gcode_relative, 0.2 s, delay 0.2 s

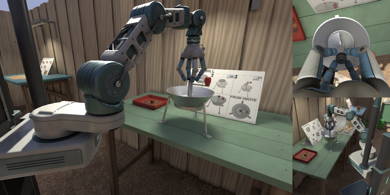R 616 181 251, 0 -1 -100, -24 -97 1, 38, tips 0 -28 157, 29 0 158, 0 29 158, -28 0 157. Base. Camera 243 -495 373, 20 94 -29, 98 -21 -1

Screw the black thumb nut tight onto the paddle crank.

G91 G1 X0.0 Y0.0 Z0.0 A-0.2 B0.2 C23.6 S40.3
